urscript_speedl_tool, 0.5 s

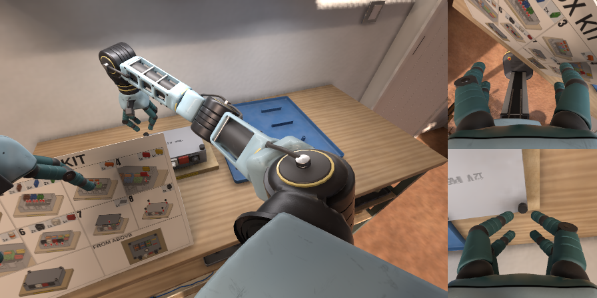R -272 419 538, -2 100 8, -98 0 -20, 26, tips 19 -21 131, 19 21 131, -19 21 131, -19 -21 131. L -278 278 144, 0 100 0, 51 0 86, 112, tips 19 66 131, 19 -66 131, -19 -66 131, -19 66 131. Base. Head -59 45. Camera 543, 0 71 70, 100 0 0

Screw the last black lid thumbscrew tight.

speedl(in_tool([0.119, -0.082, -0.121, 0.00, 0.00, 0.00]), a=5) # right
rq_move(196) # right
set_thumb([0.000, 0.000, 0.000]) # right
set_index([0.000, 0.000, 0.000]) # right
set_middle([0.000, 0.000, 0.000]) # right
set_ring([0.000, 0.000, 0.000]) # right
speedl(in_tool([0.000, 0.000, 0.000, 0.00, 0.00, 0.00]), a=5) # left
rq_move(0) # left
set_thumb([0.000, 0.000, 0.000]) # left
set_index([0.000, 0.000, 0.000]) # left
set_middle([0.000, 0.000, 0.000]) # left
set_ring([0.000, 0.000, 0.000]) # left
set_base([0.000, 0.000, 0.000])
set_head([0.00, 0.00])
